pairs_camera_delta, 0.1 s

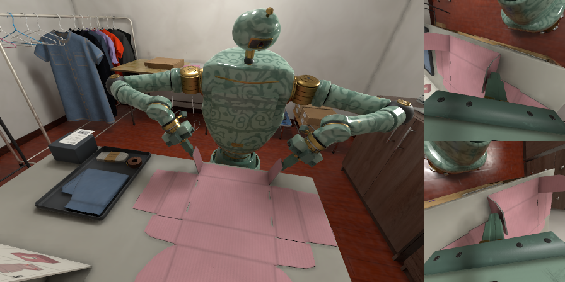R -75 48 740, 52 77 37, 83 -37 -41, 0. L 259 93 694, -58 63 51, 80 57 20, 0. Base. Camera 1266, 4 -84 -54

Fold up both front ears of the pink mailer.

R: position x=+16 y=+18 z=+8 rotation rx=+1.4 ry=-3.7 rz=+5.7 | L: position x=-17 y=+15 z=+13 rotation rx=-1.1 ry=+3.8 rz=-5.9 | base forward=+0 left=+0 turn_left=+0.0
